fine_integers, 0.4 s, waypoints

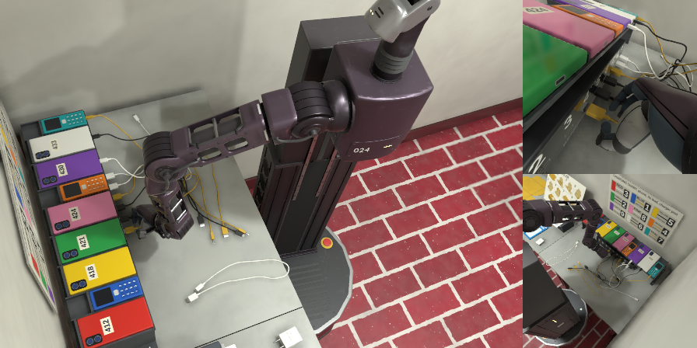R 8 -530 18, 7 -42 -91, -99 -16 0, 10, tips 14 23 90, 15 55 91, 6 37 60, -9 35 53, -18 33 47. Base. Camera 720 -540 1450, -48 23 -84, 24 96 12
775,-52952,1765,21450,-18300,4759,1048,1402,2299,9040,1454,5549,9149,571,3665,5979,-858,3458,5277,-1788,3284,4738,0,0,0

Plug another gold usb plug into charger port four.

805,-52983,1796,21423,-18306,4723,308,1499,2800,9040,1535,4897,9181,570,3661,6185,-859,3359,5536,-1795,3294,5000,-1,-2,0
